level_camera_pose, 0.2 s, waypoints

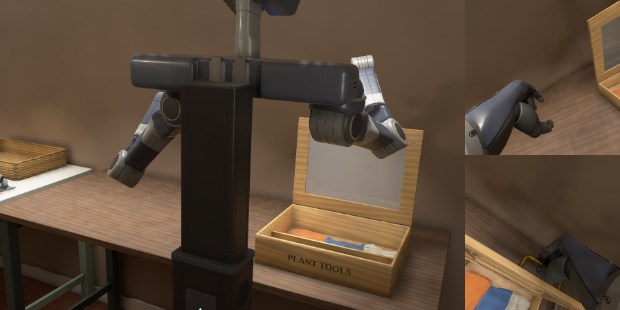R 440 330 1635, -8 98 -16, 46 18 87, 0, tips 16 40 124, 23 51 125, 4 49 125, -12 54 121, -28 54 109. L -74 361 1656, 23 97 7, -46 18 -87, 27, tips 15 -18 124, 15 -77 125, 7 -44 75, -10 -40 66, -21 -39 60. Base. Camera 1538, 1 25 97, 100 -2 0
R610582659492598484546518587000t500500500i500500500m500500500r500500500l500500500 L481590664523597507454518413027t500500500i500500500m500500500r500500500l500500500 B500500500

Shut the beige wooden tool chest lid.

R606580650492599485547517587000t502523489i497487495m500497499r501497499l500498500 L481590664524597507454517413028t500501500
